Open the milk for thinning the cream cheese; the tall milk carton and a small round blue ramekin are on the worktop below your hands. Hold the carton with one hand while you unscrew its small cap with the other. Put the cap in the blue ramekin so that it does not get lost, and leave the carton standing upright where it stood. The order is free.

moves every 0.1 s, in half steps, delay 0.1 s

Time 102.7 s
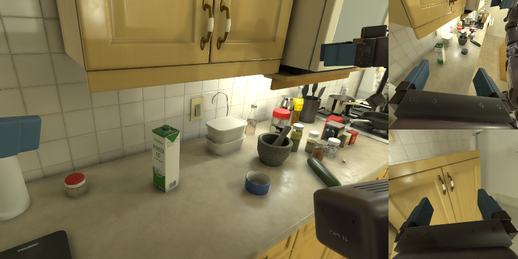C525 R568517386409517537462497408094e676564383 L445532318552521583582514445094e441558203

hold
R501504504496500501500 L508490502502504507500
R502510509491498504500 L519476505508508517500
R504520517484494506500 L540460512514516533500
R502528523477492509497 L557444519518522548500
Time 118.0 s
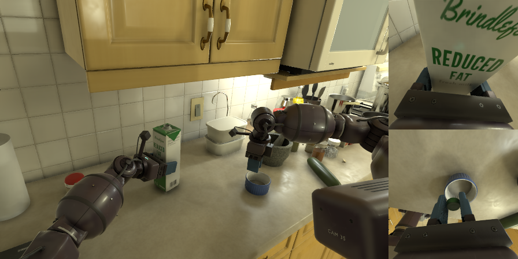C525 R558620426500600499551500586026e643574409 L480618427565526571574500433068e436610308

hold
hold
hold
R500502500
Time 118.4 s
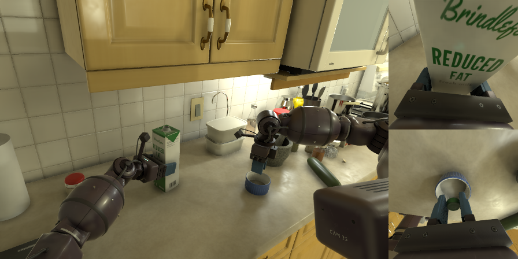C525 R561622428500600500554500584026e646575408 L480619427565526572574500433068e437611308

hold
L500496500
hold
hold
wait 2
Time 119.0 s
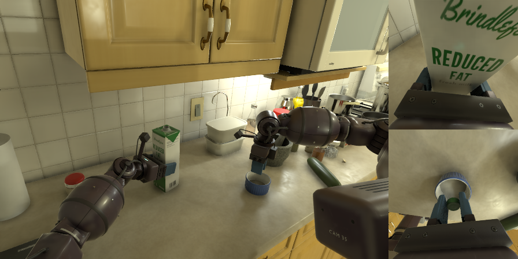C525 R561623428500600500554500584026e646575408 L480619427565526572574500433068e437611308

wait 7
L501496498
R501510498 L501500498500500500526
R503536495
R506558493
R505570497
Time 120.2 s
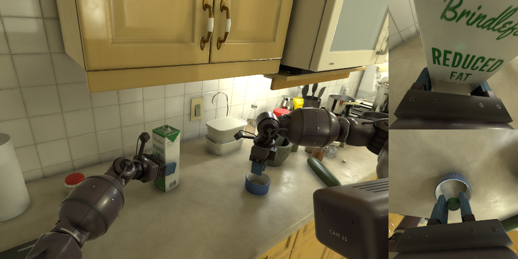C525 R561625428500600500554500584026e646576408 L479619427565526572574500433068e437611308

R502564499 L500504500
R500552500
R500532500500500500510
R500512500500500500506
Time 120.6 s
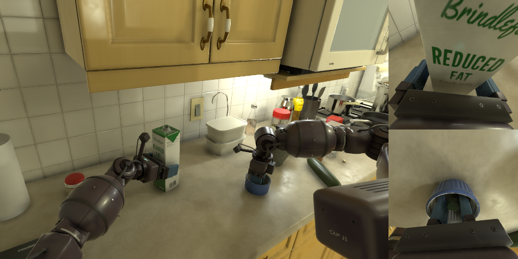C525 R562638427500600500554500584026e646580408 L479620427565526572574500433094e437611308

hold
hold
hold
hold
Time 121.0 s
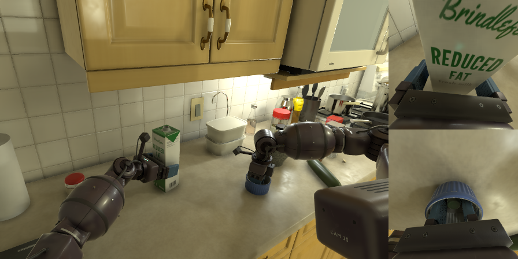C525 R562639427500600500554500584032e646581409 L480620427565526572574500433094e437611308

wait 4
L500496500
hold
hold
hold
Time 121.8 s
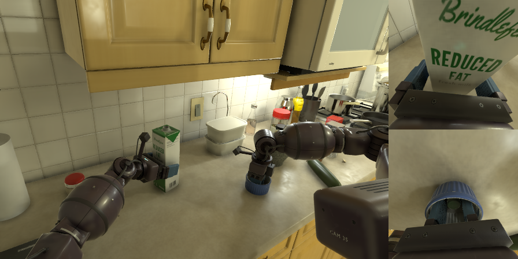C525 R562639427500600500554500584032e646581409 L480619427565526572574500433094e437611308

R500478500 L487498486
R499454498 L471494470
R495424495503500503500 L453486451
R490416489509500504507e508464492 L446478438499500502500
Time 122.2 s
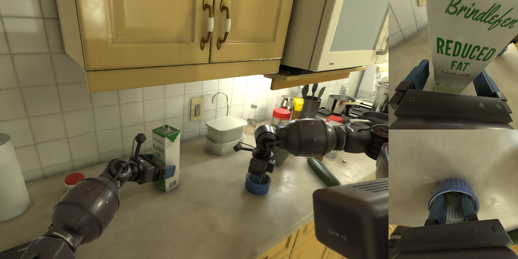C525 R562634427500600500554500584032e646580408 L476619423565526572574500433094e434611305

R483430479518500509500 L444474438492500508500
R471452468528500513512 L449470443484500514500
R465464460533500517500 L455462451478500519500
R465464458535500517515 L462464455478500519500
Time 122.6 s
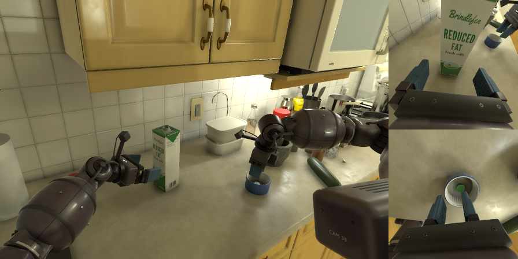C525 R559622423494599512554493584034e647574407 L466614413563533570574500433094e427604294

R464464457535500517500 L468470465481500516500
R463464459535500517505 L477482476486500513500
R466466462533500517500 L488490489
R470468463529500514500
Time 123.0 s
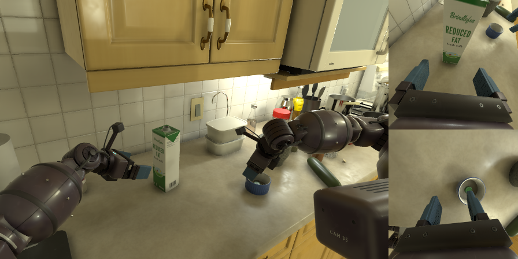C525 R551614414481590538556478580054e646572407 L459608405558549565575500433094e424592289

R475474471524500512500
R482482481516500508500
R492492490
R499496498502500501503
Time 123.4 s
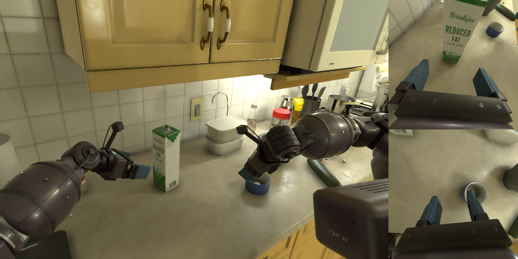C525 R546609408475582551558470576054e641572409 L459607405558550565574500433094e424591288

hold
hold
hold
R500500500500500500503
hold
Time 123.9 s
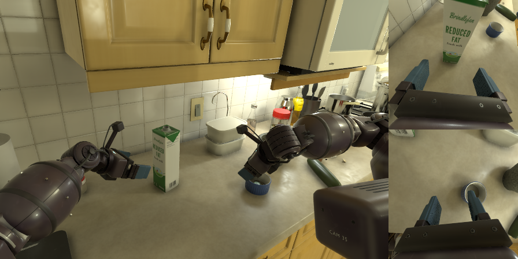C525 R546609408475582551558470576057e641572409 L459607405558550565574500433094e424591288

hold
hold
hold
L500502500
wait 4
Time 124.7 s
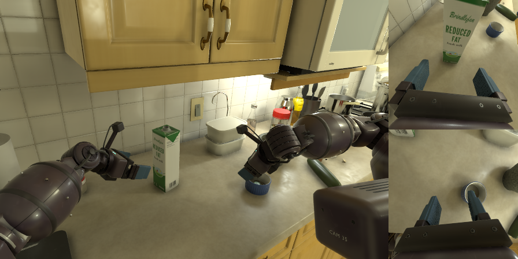C525 R546609408475582551558470576057e641572409 L459608405558550565574500433094e424592288

hold
hold
hold
hold
